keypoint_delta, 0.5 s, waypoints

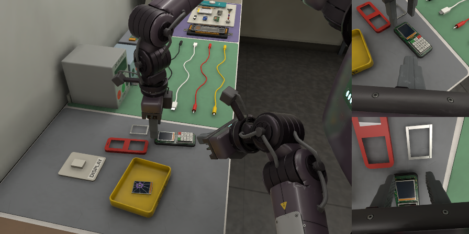R -48 510 560, 0 100 0, 7 0 100, 47. L 71 457 463, -51 64 57, 75 0 66, 0. Base. Camera 544, 1 65 76, 100 -1 0

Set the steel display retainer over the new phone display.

R453500522499501500499501500 L499500500505500503498500497 B499500500
